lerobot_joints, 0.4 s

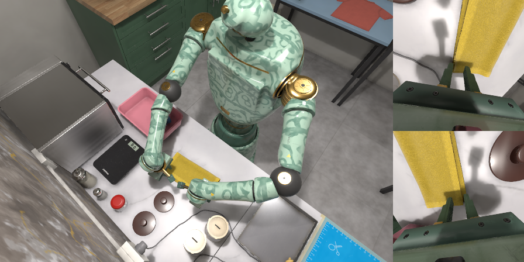R joints 80 -13 -86 26 115 -104 -33, 548 18 39, -21 1 -98, 94 26 -20, 26. L joints 89 36 -106 82 121 -87 -6, 497 213 38, -21 -5 -98, -95 -23 21, 26. Torso joints 284. Base. Camera 683 367 1026, -33 -36 -87, -74 68 0
{"right_j1.pos": 80.2, "right_j2.pos": -13.1, "right_j3.pos": -85.7, "right_j4.pos": 25.9, "right_j5.pos": 114.6, "right_j6.pos": -104.0, "right_j7.pos": -33.3, "right_grip.pos": 24, "left_j1.pos": 89.0, "left_j2.pos": 36.0, "left_j3.pos": -105.6, "left_j4.pos": 82.2, "left_j5.pos": 120.6, "left_j6.pos": -87.3, "left_j7.pos": -5.8, "left_grip.pos": 23, "t1.pos": 284.3, "forward.pos": 0.0, "left.pos": 0.0, "turn_left.pos": 0.0}

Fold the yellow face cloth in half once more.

{"right_j1.pos": 84.0, "right_j2.pos": 1.2, "right_j3.pos": -86.7, "right_j4.pos": 55.1, "right_j5.pos": 111.6, "right_j6.pos": -100.9, "right_j7.pos": -15.2, "right_grip.pos": 24, "left_j1.pos": 94.9, "left_j2.pos": 39.5, "left_j3.pos": -107.1, "left_j4.pos": 92.7, "left_j5.pos": 114.1, "left_j6.pos": -85.0, "left_j7.pos": 6.3, "left_grip.pos": 23, "t1.pos": 284.6, "forward.pos": 0.0, "left.pos": -0.1, "turn_left.pos": 0.0}
